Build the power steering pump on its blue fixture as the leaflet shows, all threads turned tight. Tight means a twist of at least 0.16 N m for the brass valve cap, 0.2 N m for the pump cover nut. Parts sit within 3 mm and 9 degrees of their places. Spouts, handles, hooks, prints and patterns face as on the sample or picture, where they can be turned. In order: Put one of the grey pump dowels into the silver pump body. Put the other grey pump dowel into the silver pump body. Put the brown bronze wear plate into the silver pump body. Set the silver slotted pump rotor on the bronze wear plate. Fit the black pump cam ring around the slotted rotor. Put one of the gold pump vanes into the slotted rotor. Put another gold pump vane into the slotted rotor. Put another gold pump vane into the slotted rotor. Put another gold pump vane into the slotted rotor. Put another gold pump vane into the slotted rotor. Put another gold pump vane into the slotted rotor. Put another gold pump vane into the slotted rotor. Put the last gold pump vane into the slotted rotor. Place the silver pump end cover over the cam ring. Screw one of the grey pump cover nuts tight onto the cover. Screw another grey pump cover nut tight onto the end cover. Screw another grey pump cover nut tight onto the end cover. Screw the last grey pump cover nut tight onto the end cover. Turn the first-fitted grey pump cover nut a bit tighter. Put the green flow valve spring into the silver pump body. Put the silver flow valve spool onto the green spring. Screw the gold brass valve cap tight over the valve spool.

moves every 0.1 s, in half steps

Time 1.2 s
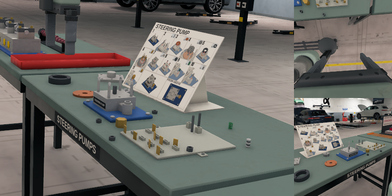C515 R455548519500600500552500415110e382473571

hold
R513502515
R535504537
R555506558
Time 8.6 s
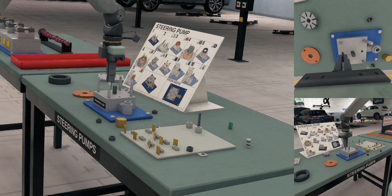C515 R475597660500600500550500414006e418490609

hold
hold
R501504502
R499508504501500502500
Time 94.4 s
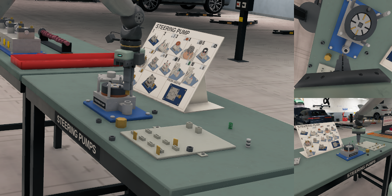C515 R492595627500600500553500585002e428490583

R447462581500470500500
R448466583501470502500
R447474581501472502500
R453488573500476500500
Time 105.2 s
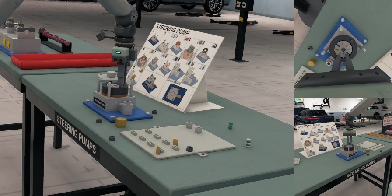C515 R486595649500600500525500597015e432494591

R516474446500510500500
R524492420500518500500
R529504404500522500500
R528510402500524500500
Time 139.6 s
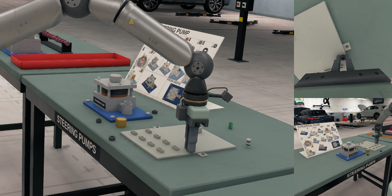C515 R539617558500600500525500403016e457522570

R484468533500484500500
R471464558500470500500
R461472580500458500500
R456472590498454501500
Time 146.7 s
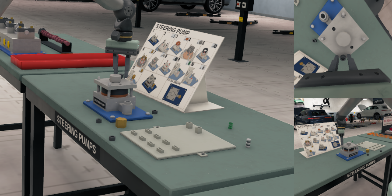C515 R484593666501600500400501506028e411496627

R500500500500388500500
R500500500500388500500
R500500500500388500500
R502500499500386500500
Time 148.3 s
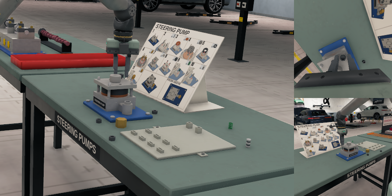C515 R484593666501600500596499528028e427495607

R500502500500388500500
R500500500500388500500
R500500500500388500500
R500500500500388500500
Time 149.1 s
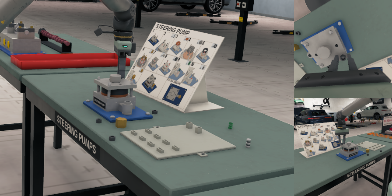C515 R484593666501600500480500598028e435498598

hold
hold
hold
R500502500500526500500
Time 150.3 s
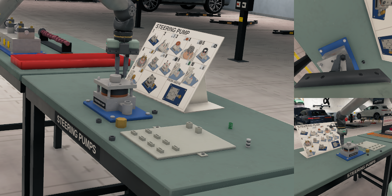C515 R484593666501600500598500520016e427495608

R500502500502612499500
R500502500502612499500
R500502500502612499500
R502502499502612499500
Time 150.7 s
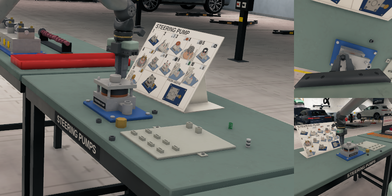C515 R483593666500600500572500430016e423494613

R502502499502612499500
R502502499502612499500
R502502499502612499500
R502502499502614499500
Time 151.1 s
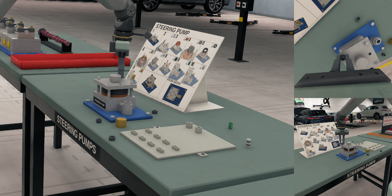C515 R483593666500600500504500400016e419494618

R502502499502614499500
R502502499502612499500
R502502499500612500500
R502502499500612500500
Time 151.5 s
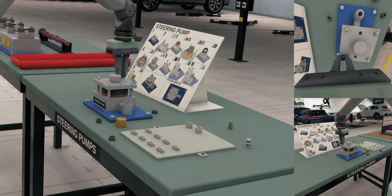C515 R483593667500600500419500442016e415495623

R502502499500614500500
R502502499500614500500
R502502499500612500500
R502502499500586500500
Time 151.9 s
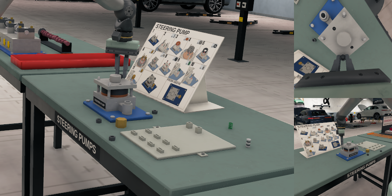C515 R484593667500600500402500522016e411497628

R502502499499540498500
hold
hold
R500500500500500500500
hold
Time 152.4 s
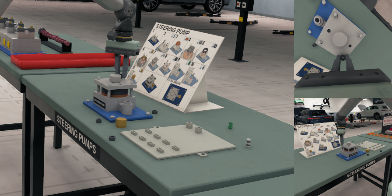C515 R484593667500600500405500532016e410497630

hold
hold
R500500500500498500512
hold
R500500500500496500500
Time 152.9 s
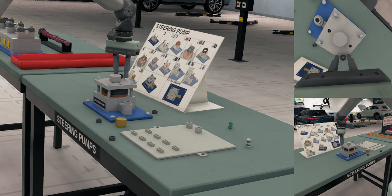C515 R484593666500600500405500532028e410497630

R500500500500460500500
R500502500499416498500
R500502500499394498500
R498500501500388500500
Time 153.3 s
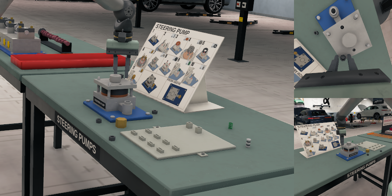C515 R484593666501600500401501489028e412496626

R500498500500386500500
R500500500500388500500
R500500500498388501500
R502500499498388501500
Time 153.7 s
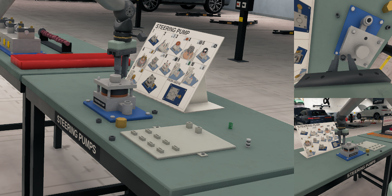C515 R483593667501600500445501417028e416494621

R500500500500388500500
R500500500500388500500
R500500500500388500500
R500500500500386500500
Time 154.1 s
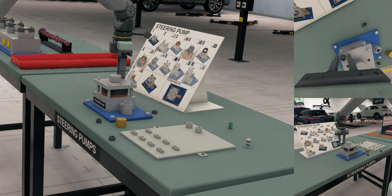C515 R484593667500600500538500408028e420494615

R499500498500386500500
R500500500499388498500
R500500500499388498500
R500500500498388501500
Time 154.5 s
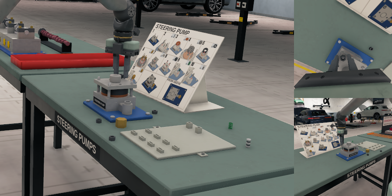C515 R484593667501600501592499460028e424494610

R500500500498388501500
R500500500500388500500
R500500500500388500500
R500502500500388500500
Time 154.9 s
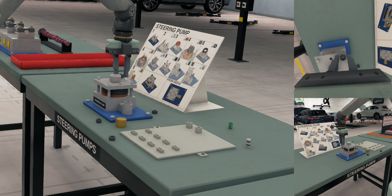C515 R484593666500600500584500554028e429496605

R500502500500388500500
R500500500499388498500
R500500500499388498500
R500500500500390500500
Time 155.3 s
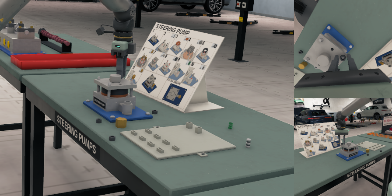C515 R484593667501600500524500597028e434497600

R500500500500426500500
R500500500500472500472
hold
hold
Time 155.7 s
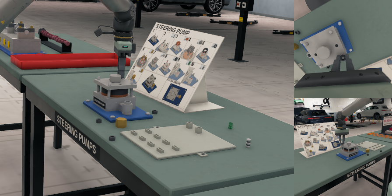C515 R484593666501600501479500598016e436499598

hold
R500500500500504500500
R500500500500540500500
R500500500500584500500
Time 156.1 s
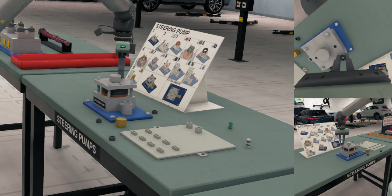C515 R484593666501600500502500600016e435498599

R500500500500606500500
R500500500501612502500
R500500500501614502500
R500500500502614499500
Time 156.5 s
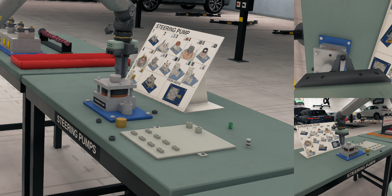C515 R484593666501600500570500571016e430496604

R500500500502612499500
R500500500502612499500
R500500500502612499500
R500500500502612499500
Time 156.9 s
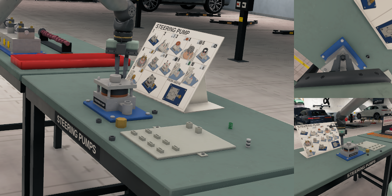C515 R484593666500600500598500482016e425495610

R500500500502612499500
R500500500502612499500
R500500500502614499500
R500500500502614499500
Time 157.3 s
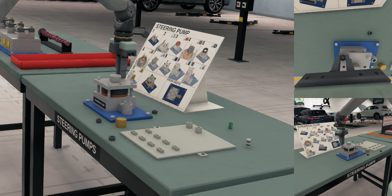C515 R484593666500600500549500413016e421494615

R500500500502612499500
R500500500502612499500
R500500500502612499500
R500500500502612499500
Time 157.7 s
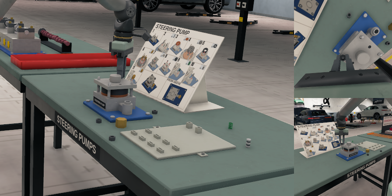C515 R484593666500600500475500403016e417495620

R500500500502612499500
R500500500500612500500
R500500500500612500500
R500500500501612497500
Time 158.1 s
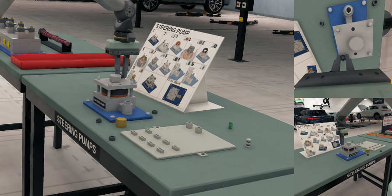C515 R484594666500600500410500456016e413496625

R500500500500614500500
R500500500500610500500
R500500500500574500500
R500500500500528500500
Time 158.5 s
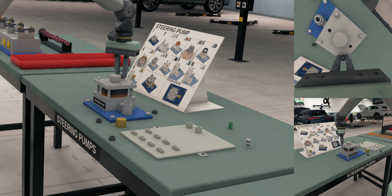C515 R484594666500600500405500531016e410497630

hold
hold
R500500500500498500512
hold
hold
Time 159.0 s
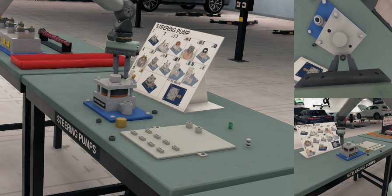C515 R484594666500600500405500531028e410497630

hold
R500500500500482500500
R500500500499438498500
R500500500499402498500
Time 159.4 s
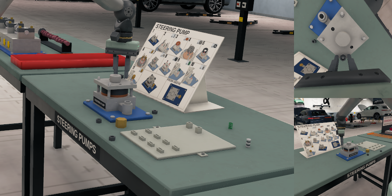C515 R484594667501600500400501509028e410496628

R500500500500390500500
R502500499500388500500
R500500500500386500500
R500500500498386501500
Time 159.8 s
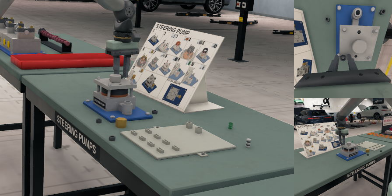C515 R483594667501600501428501430028e415495623

R500500500498388501500
R500500500500388500500
R500500500500388500500
R500500500500388500500
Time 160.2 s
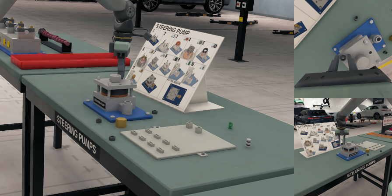C515 R484594666501600500507500400028e419494618

R500500500500388500500
R500500500500388500500
R500500500500388500500
R500500500499388498500
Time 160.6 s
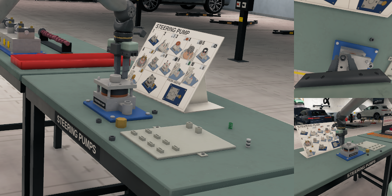C515 R484594667500600501581500441028e423494612

R500500500497388499500
R500500500498386501500
R500500500500388500500
R499500498500388500500
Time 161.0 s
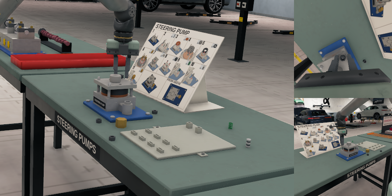C515 R484594667501600500597499524028e427495607

R500500500500388500500
R500500500500388500500
R500500500499386498500
R500500500499386498500
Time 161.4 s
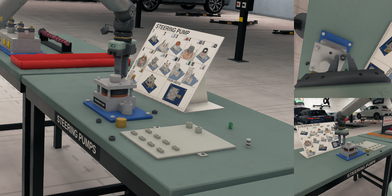C515 R484593667501600500544499590028e432497602

R500502500498388501500
R500500500500406500500
R500500500500450500500
R500500500500486500472
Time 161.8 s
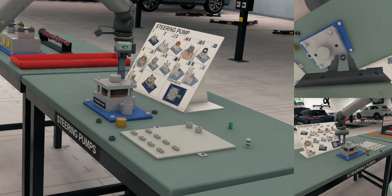C515 R484593666501600500481500598028e436499598

hold
hold
R500500500
R500500500500520500500
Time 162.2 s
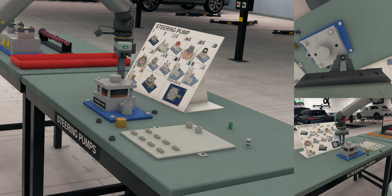C515 R484594666501600500479500598016e436499598

R500500500500564500500
R500500500500598500500
R500500500500610500500
R500500500502612499500
